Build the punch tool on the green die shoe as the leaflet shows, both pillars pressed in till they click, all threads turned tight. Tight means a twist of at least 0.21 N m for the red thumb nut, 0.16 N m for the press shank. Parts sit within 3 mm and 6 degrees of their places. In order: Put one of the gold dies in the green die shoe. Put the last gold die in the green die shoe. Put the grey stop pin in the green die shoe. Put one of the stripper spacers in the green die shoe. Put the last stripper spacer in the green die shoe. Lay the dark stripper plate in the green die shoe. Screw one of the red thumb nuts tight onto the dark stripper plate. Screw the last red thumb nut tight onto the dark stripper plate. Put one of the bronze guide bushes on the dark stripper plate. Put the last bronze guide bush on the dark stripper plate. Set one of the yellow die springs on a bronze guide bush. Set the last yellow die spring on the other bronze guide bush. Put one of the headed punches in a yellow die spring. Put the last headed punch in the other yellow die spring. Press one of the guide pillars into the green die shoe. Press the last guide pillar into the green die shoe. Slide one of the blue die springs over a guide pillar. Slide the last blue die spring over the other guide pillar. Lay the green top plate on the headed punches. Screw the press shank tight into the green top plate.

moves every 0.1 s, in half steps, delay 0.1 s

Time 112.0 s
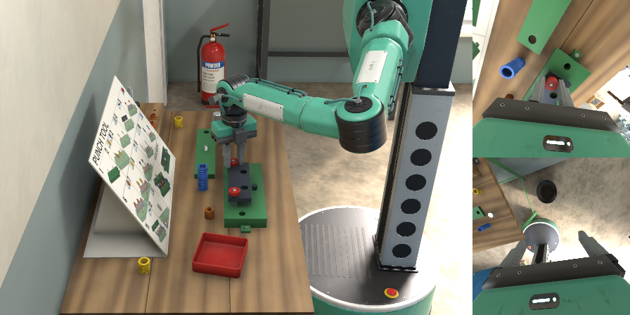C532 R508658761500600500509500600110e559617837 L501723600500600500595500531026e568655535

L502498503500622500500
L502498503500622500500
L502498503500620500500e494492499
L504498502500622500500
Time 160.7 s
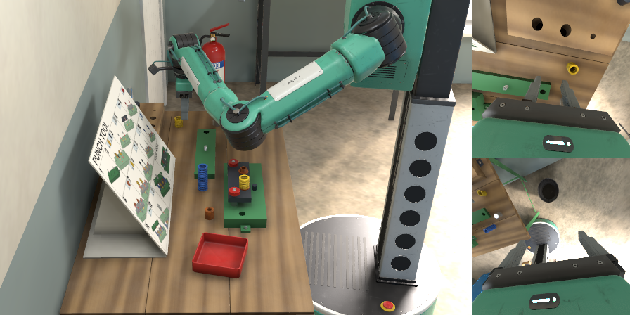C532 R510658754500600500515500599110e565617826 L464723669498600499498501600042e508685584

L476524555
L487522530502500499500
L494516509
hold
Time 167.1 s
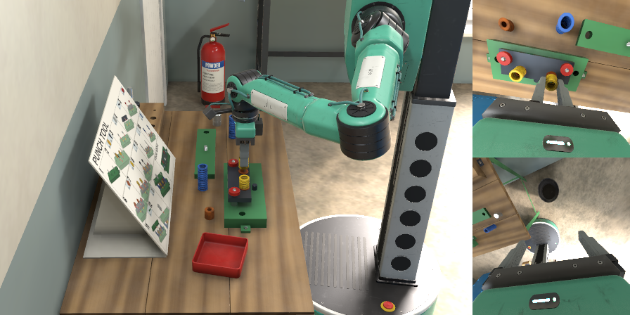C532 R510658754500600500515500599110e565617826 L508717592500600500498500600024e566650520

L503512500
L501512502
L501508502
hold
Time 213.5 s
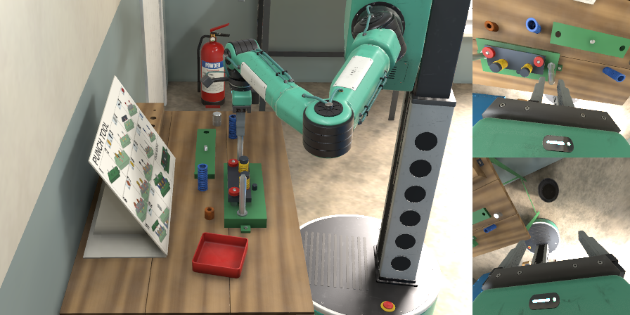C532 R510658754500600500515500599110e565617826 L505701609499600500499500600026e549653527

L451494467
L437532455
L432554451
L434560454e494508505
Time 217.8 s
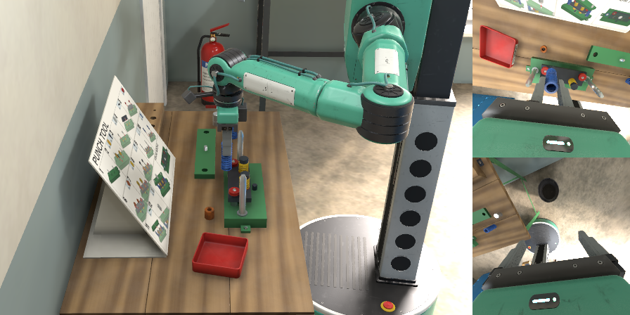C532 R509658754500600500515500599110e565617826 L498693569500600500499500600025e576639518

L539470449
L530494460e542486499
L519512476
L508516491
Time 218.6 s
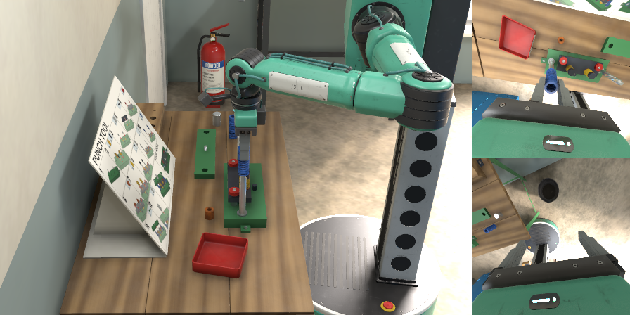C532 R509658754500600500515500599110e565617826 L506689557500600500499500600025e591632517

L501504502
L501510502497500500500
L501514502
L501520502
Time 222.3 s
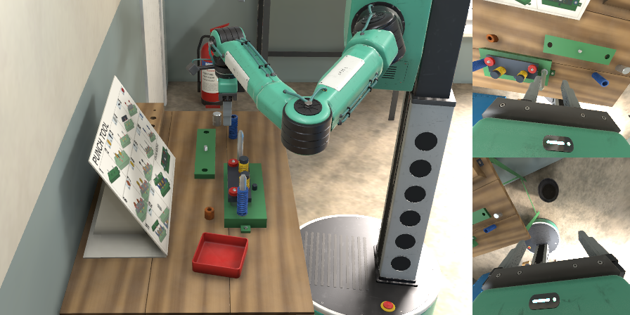C532 R509658754500600500515500599110e565617826 L497699617500600499499501600043e539655533

L510534604
L512534603e428538578
L513534602
L513532602
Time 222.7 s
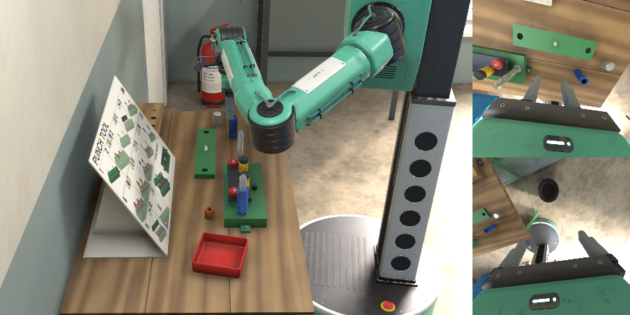C532 R509658754500600500515500599110e565617826 L499707640500600499498501600043e522664548

L514534596
L513534585503500500500
L511530562
L508524534
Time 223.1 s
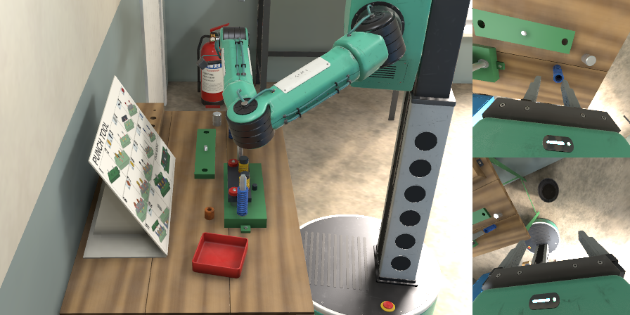C532 R509658754500600500515500599110e565617826 L501714659500600499498501600043e511673566

L505518514
hold
hold
hold
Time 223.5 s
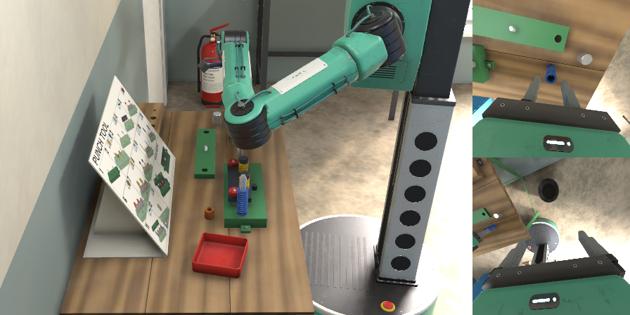C532 R510658754500600500515500599110e565617826 L502717663500600500499500600043e510676571

hold
hold
L500498497
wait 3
L502510499
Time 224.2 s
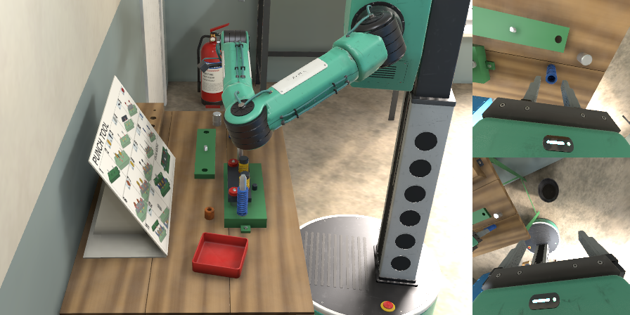C532 R510658754500600500515500599110e565617826 L501717662500600500499500600043e510676570

L502522499
L502532499
L502534499
L502530499
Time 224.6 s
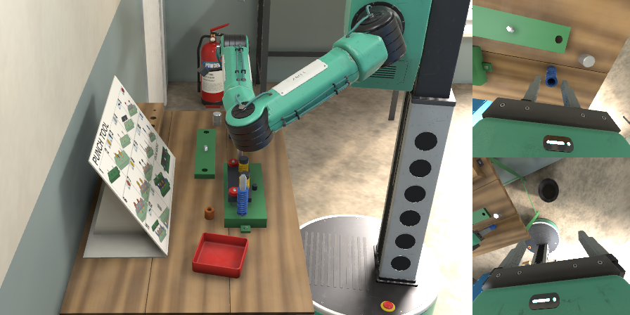C532 R510658754500600500515500599110e565617826 L501720662500600500499500600043e511677570

L502520499
L503510500
hold
L502498499
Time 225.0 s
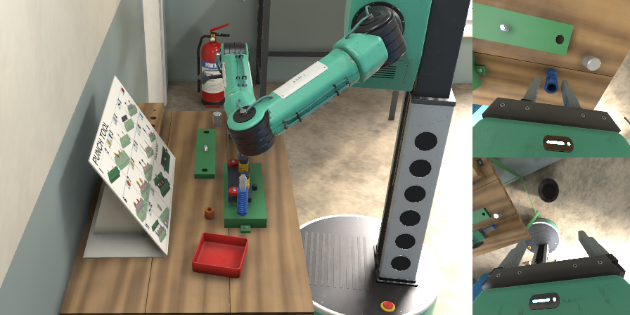C532 R510658754500600500515500599110e565617826 L501726662500600500499500600043e512680570

L502496499500500500460
L502498499500500500460
L502498499500500500461
hold
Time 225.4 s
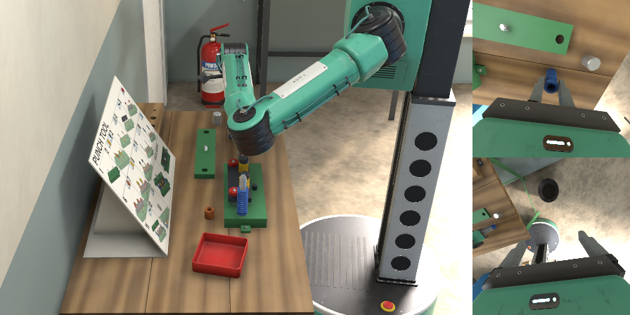C532 R510658754500600500515500599110e565617826 L501726662500600500499500600025e512680570

hold
hold
L502480496e494486499
L503460490e492476493
L503436473e498466477
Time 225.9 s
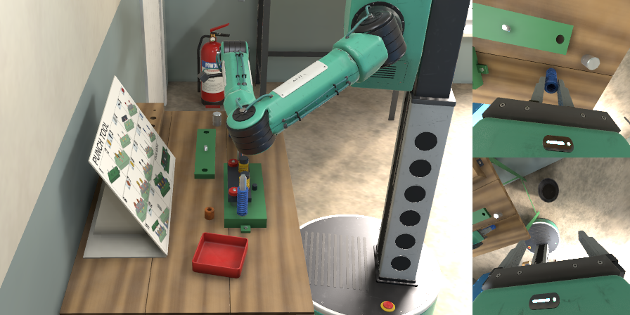C532 R509658754500600500515500599110e565617826 L501724662500600500499500600025e512679570

L505422454e507460460
L507418432e518452444
L509426421
L509434414
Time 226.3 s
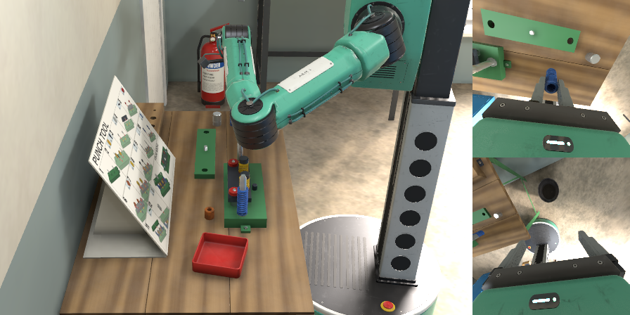C532 R510658754500600499515500599110e565617826 L502708651500600500499500600025e513670562

L509438411
L509442408
L509444408
L509446408
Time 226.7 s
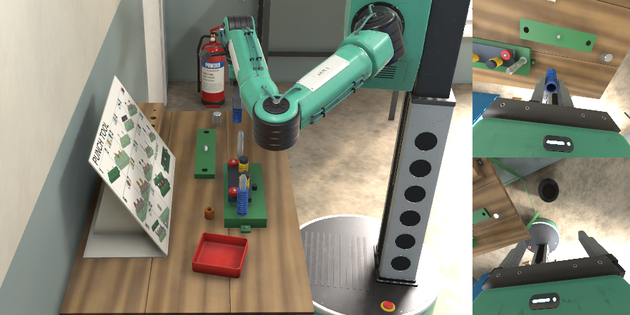C532 R510658754500600499515500599110e565617826 L504696632500600500499500600025e524661545

L511450410
L508464417
L508482430
L505500454
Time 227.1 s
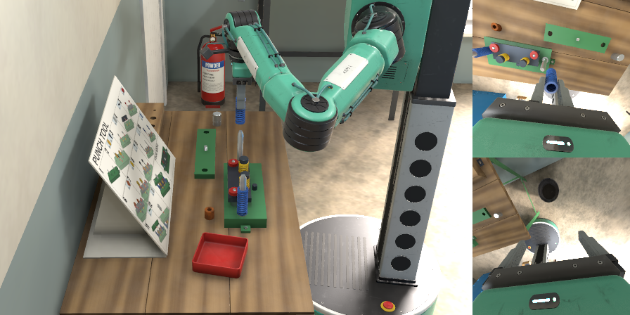C532 R510658754500600500515500599110e565617826 L505687614500600500499500600025e540652532

L503512478
L501512494
hold
hold
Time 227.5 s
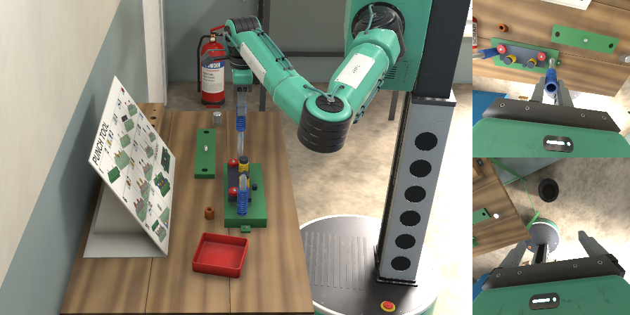C532 R509658754500600500515500599110e565617826 L505689609500600500499500600025e547651527

hold
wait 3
L502498503
hold
hold
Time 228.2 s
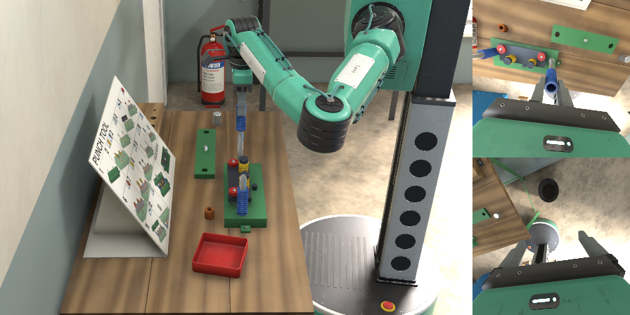C532 R509658754500600500515500599110e565617826 L506689609500600500499500600025e547651528

hold
L503504500
L502510499
L502516499
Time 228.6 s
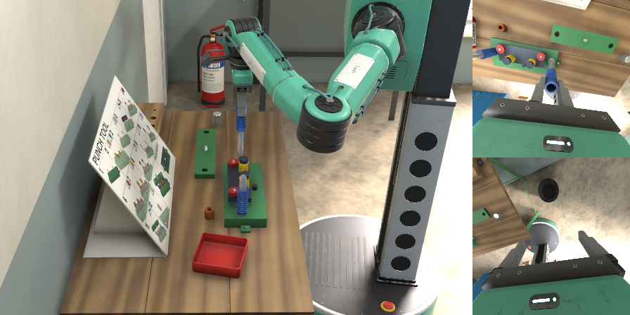C532 R510658754500600500515500599110e565617826 L506690610500600500499500600025e547651528

L503520500
L503538500
L503556500
L503568500
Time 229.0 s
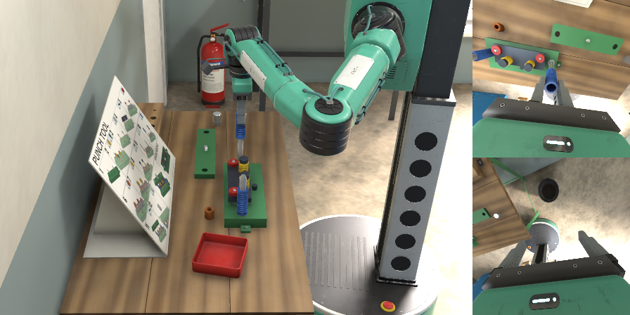C532 R510658754500600500515500599110e565617826 L505697610500600500499500600025e548652527

L501568502
L501566502e501514502
L502564499e503512500
L502550499e500510503
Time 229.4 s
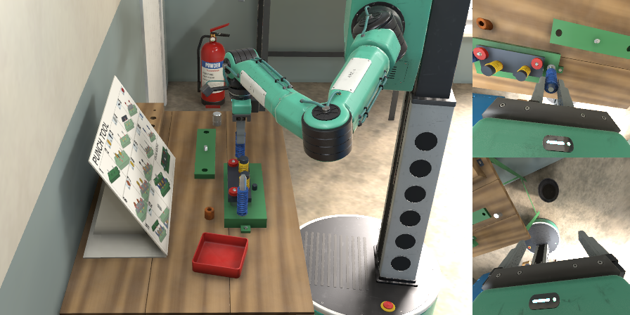C532 R509658754500600500515500599110e565617826 L505712610500600500499500600025e549656527

L503532500
L503516500
hold
hold
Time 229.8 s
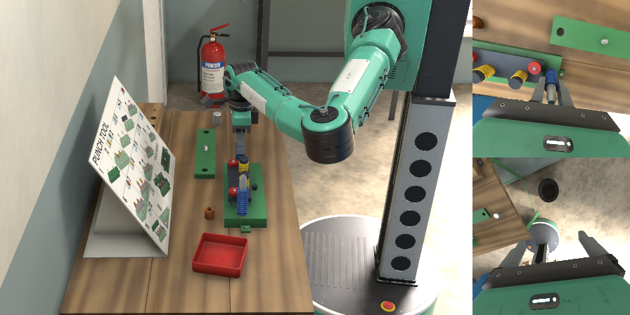C532 R510658754500600500515500599110e565617826 L506718610500600500499500600025e549657527

L503498500500500500512
hold
hold
hold
L500488500
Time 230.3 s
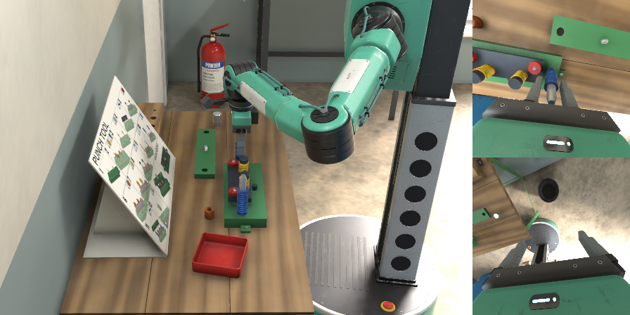C532 R509658754500600500515500599110e565617826 L506718610500600500499500600037e549657527

L500472500
L497448502500516500500
L489422506500542500500
L469418515500562500500
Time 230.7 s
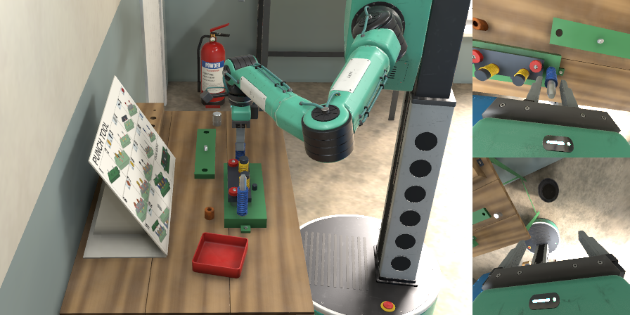C532 R510658754500600500515500599110e565617826 L505713610500600500503500600037e549656527

L442438526500570500500
L421466538500572500535
L417496546500572500500
L422516555500572500500e424524562
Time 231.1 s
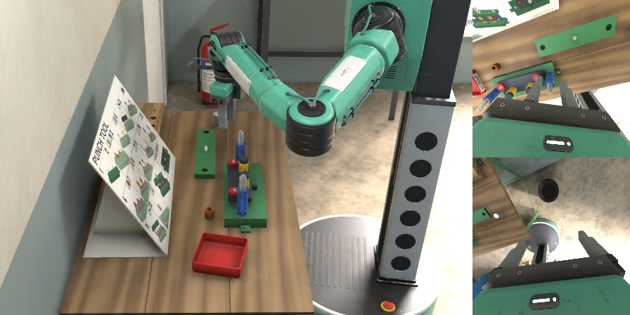C532 R510658754500600500515500599110e565617826 L494700615500600500549500587037e538656533

L435532563501572502500e430524564
L458546571501572502500e441528561
L487562570500572503500e456532552
L507572557500568503500e473534540
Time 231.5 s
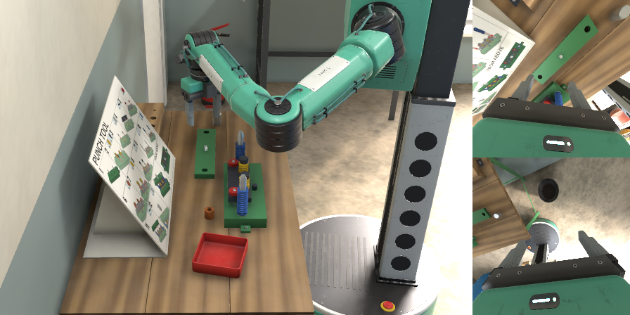C532 R509658754500600500515500599110e565617826 L480706628501600500586499550072e524662546

L513572535501560502500e489530523
L512560516501546502500e498522511
L506542505501532502500
L504524502500518500500
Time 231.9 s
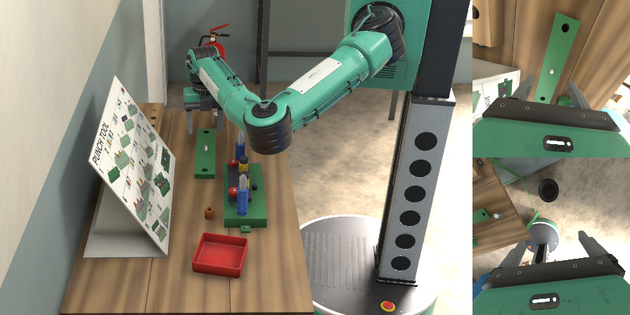C532 R510658754500600500515500599110e565617826 L481720636500600500600500509072e521667551

hold
hold
hold
hold
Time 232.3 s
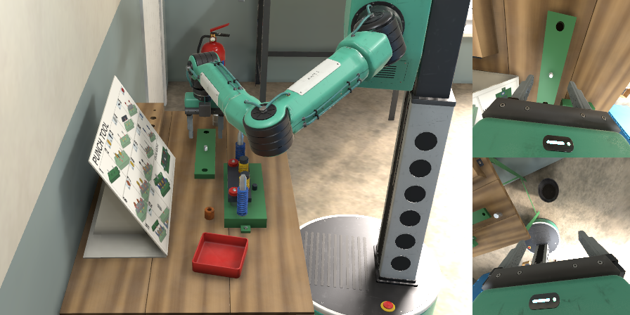C532 R510658754500600500515500599110e565617826 L481724637500600500600500501072e521669552

hold
hold
L502498499
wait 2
L502514499
L502532499
L502552499
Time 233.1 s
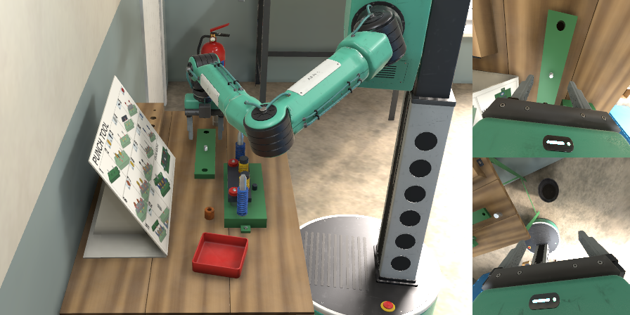C532 R510658754500600500515500599110e565617826 L481726636500600500600500501072e521669552

L502560499
L502548499
L502530499
L503514500
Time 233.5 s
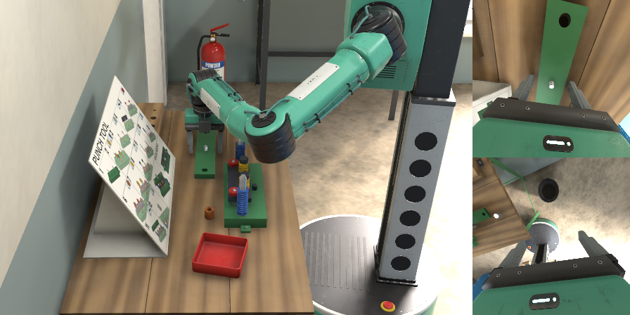C532 R509658754500600500515500599110e565617826 L481737636500600500600500501072e522673552

hold
hold
L502498499501500502460
L502498499501500502460
